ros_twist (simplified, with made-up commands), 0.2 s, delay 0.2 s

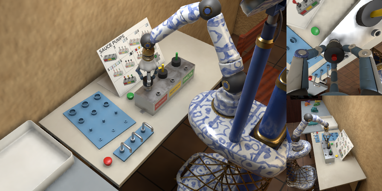R 482 99 970, 1 0 -100, -97 -25 -1, 50, tips 0 -33 146, 29 16 146, -29 16 146. Base. Camera -317 1070 2153, 45 -53 -72, -77 -64 -1

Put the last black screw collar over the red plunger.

twist: {linear: {x: 0.000, y: 0.001, z: -0.028}, angular: {x: 0.00, y: 0.00, z: 0.00}}
gripper: {position: 0.035}
thumb: {thumb_x: 0.000, thumb_y: 0.000, thumb_z: 0.000}
index: {index_x: 0.000, index_y: 0.000, index_z: 0.000}
middle: {middle_x: 0.000, middle_y: 0.000, middle_z: 0.000}
cmd_vel: {linear: {x: 0.000, y: 0.000}, angular: {z: 0.00}}
